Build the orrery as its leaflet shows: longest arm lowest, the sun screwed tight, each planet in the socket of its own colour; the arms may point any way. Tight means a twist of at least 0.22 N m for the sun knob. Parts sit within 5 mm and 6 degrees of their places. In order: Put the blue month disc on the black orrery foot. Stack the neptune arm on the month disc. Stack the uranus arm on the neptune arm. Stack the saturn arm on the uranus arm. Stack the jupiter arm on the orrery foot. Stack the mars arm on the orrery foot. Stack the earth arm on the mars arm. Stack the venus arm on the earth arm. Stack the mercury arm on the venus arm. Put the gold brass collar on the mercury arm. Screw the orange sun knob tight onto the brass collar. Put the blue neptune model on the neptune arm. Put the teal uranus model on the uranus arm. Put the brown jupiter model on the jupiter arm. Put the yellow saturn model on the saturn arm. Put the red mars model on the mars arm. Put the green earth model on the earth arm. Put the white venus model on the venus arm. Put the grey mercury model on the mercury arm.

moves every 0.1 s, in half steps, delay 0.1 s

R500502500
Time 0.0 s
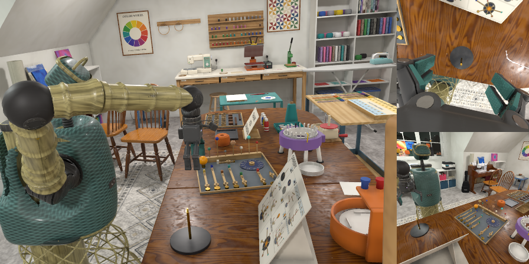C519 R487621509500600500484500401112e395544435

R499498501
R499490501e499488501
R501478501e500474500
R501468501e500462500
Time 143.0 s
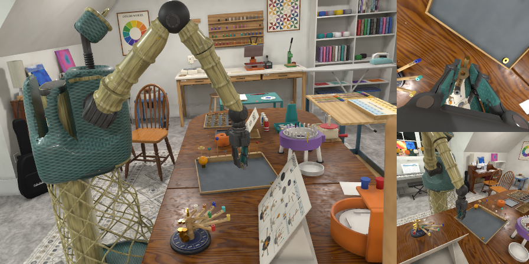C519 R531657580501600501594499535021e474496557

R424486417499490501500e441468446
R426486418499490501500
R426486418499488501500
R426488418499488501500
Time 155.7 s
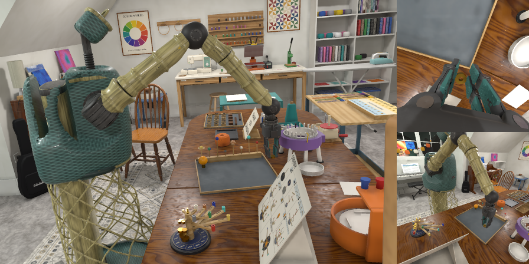C519 R576656613500600500600500508025e491513605

R468402470e444422481
R456412457e440424477
R442430445
R432450435
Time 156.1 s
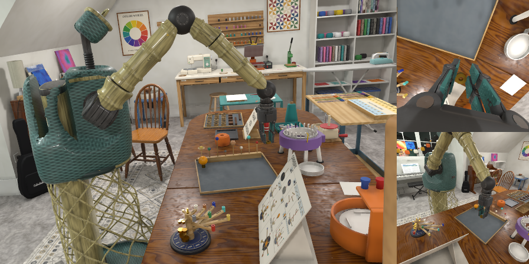C519 R567637604501600500600499508025e478497600

R424470426
R422486423
R419496423
R419500423e454462455
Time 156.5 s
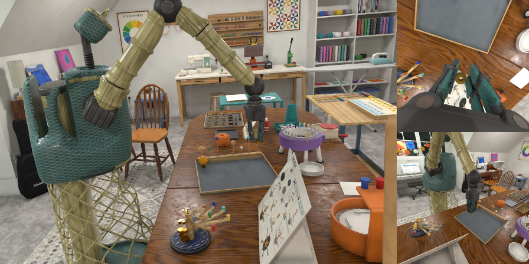C519 R550632588500600500600499508025e467486588

R419502423499498501500e454466458
R420502424e454468452
R420502421e453470451
R420502421e451472453
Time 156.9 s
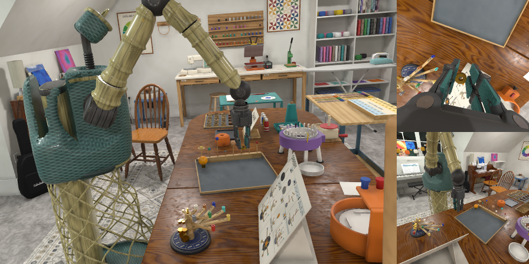C519 R530632568500600500600500509025e458480577

R419502423e451474453
R419502423e450476454
R419502423499498501500e448478453
R420502421e447480454
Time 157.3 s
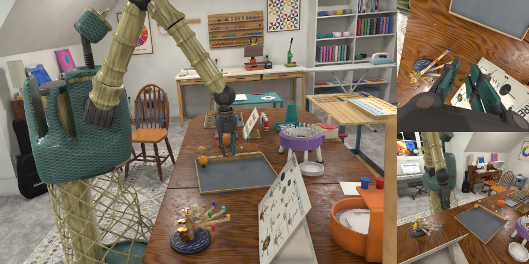C519 R515632554500600500600500509025e447475565

R420500421e446482456
R420500424e446484456
R420504424e447486457
R419510423e450492457
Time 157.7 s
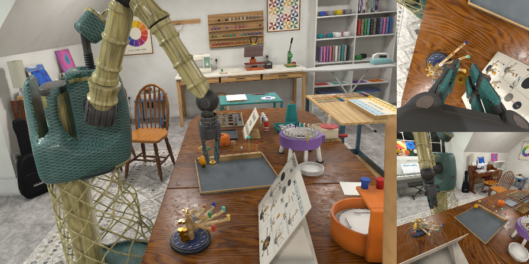C519 R495632535500600501600500510025e436472553

R423524424499498501500e464500456
R429542430
R442566442
R455586454
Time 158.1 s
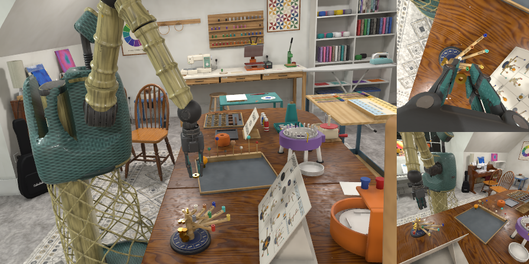C519 R481642521500600501599500510025e432475541

R472594472
R487588485
R494562495
R497534500499500499500
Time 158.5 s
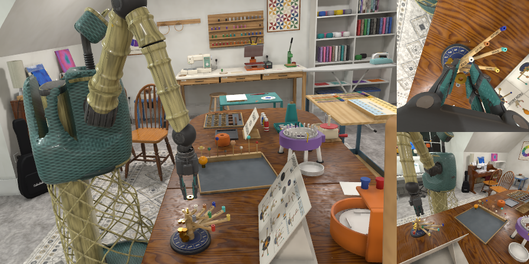C519 R478658518499600500599501510025e445485532

R499514501
hold
hold
hold
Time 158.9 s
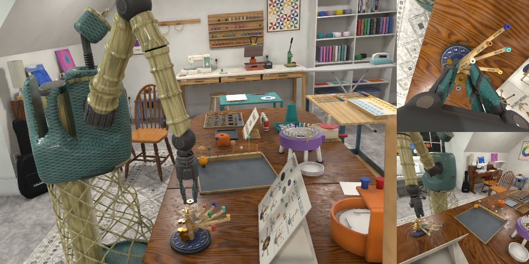C519 R478659518500600500599500510025e447487532

hold
hold
hold
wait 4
R493502493
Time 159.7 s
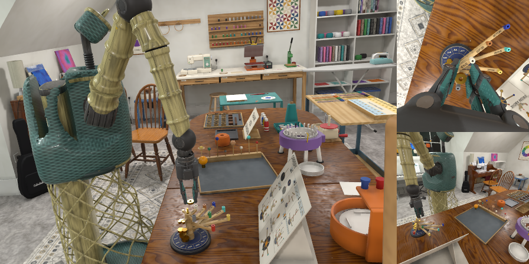C519 R478659518500600500599500511025e447487532

R487504485
R484508482
R485512484
R492514490
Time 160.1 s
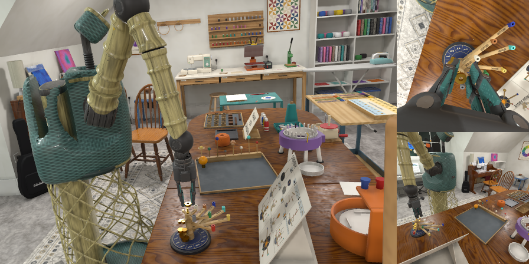C519 R475661514500600500599500510025e445488528

R499516499
R500516500
R500514500
R499508501
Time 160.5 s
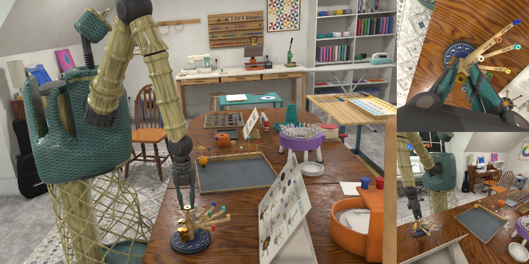C519 R475664514500600500599500510025e448490527

hold
hold
hold
R500506500
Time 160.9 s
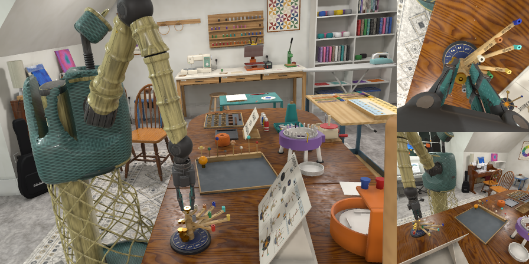C519 R475664514500600500599500510025e448490527

R500512500
R500516503
R500514503
R500512500
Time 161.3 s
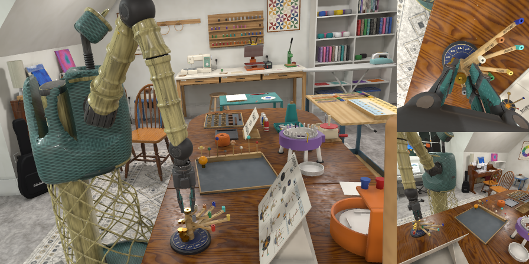C519 R475667514500600500599500510025e450492526

R500510500500500500515
hold
hold
hold
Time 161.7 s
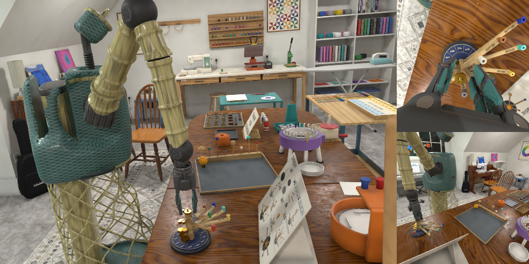C519 R475668514500600500599500510040e451493526

hold
hold
R499488501
R499478501
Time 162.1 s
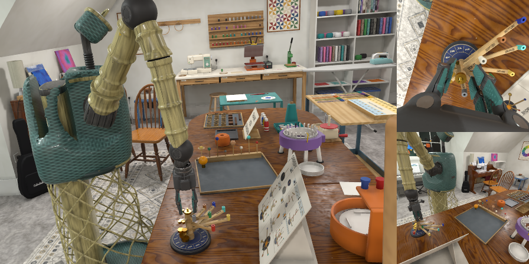C519 R475667514500600500599500510040e450492526

R499482501
Re480492492
Re479498481
Re478498480
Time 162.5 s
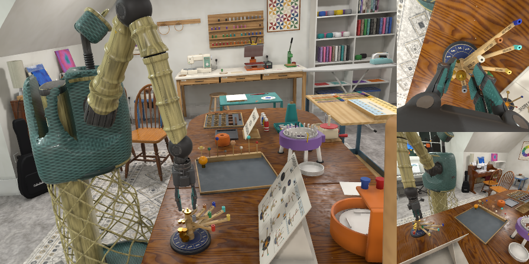C519 R475664514500600500599500510040e447491524

Re478498480
Re475500477
Re472500477
R501500501500500500530e471500476
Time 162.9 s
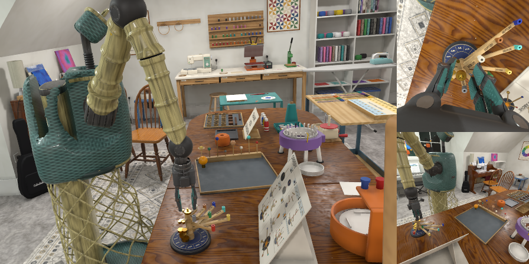C519 R475664514500600500599500510040e442491520

R503490511e471490490
R510476525e476480511
R519482550499498499500e506480535
R530496574500496500500e539488552
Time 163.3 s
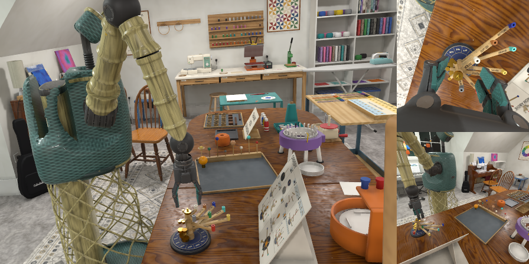C519 R478661522501600500599500512070e441489522

R538508589500496500500e558494564
R541512594500496500500e560498571
R540510596500496500500
R540508599501496499500
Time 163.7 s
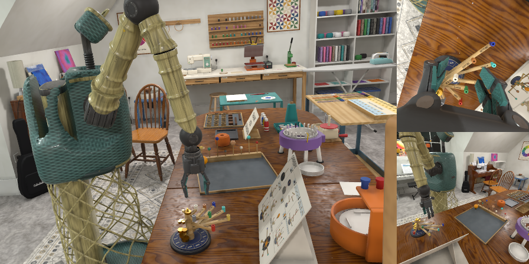C519 R487663542500600499599500514070e455489538

R540508602501496499500
R537510602503496500500
R533512600503496500500
R527510601501496499500
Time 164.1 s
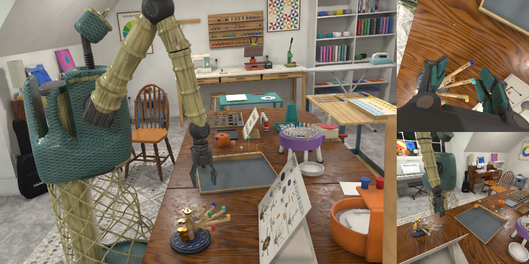C519 R494665563500600499598500517070e466490556

R523510605501494499500
R519510607
R513510607501496499500
R509510606501496499500
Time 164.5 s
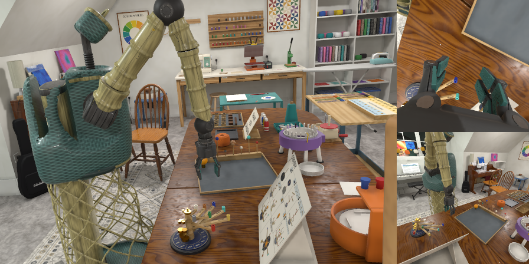C519 R498667587500600499598500521070e473492576

R503510606503496500500
R500510606503496500500
R496510605500494500500
R492510607
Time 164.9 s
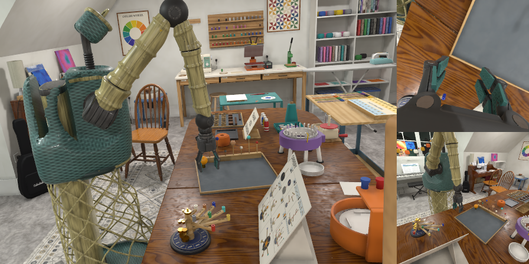C519 R497669606500600499597500524070e475493596

R491510608503496500500
R489510607503496500500
R492510604503496500500
R491510605503494500500
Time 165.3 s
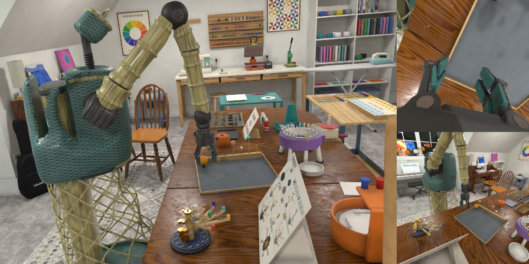C519 R495670630500600499596500527070e473496614

R489510607
R489512607500496500500
R491512605500496500500
R491510605501496499500
